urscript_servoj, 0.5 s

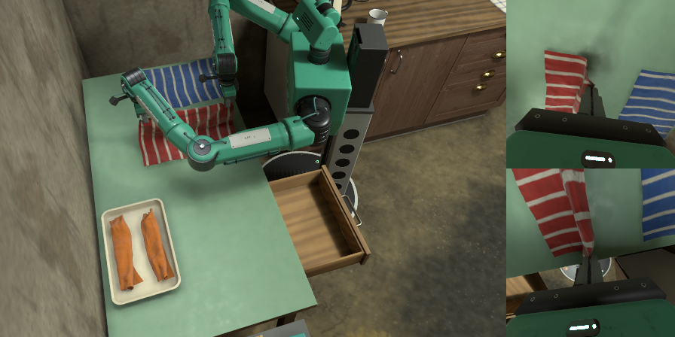R joints 115 15 -99 119 109 -79 83, 394 16 931, 2 -4 -100, 29 -96 5, 3. L joints 89 22 -75 71 86 -101 66, 709 114 930, 0 -5 -100, 29 -95 5, 2. Torso joints 498. Base. Camera 298 1247 2139, -1 -60 -80, -100 -1 2
servoj([2.0024, 0.2621, -1.7346, 2.0741, 1.9081, -1.3839, 1.4470]) # right
rq_move(247) # right
servoj([1.5554, 0.3787, -1.3122, 1.2360, 1.4999, -1.7623, 1.1481]) # left
rq_move(249) # left
set_torso([0.498])
set_base([0.000, 0.000, 0.0000])

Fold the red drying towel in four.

servoj([1.9739, 0.2543, -1.7712, 2.0850, 1.8637, -1.3686, 1.4603]) # right
rq_move(241) # right
servoj([1.5309, 0.3852, -1.3323, 1.2471, 1.4964, -1.7149, 1.1485]) # left
rq_move(255) # left
set_base([0.000, 0.000, -0.0005])
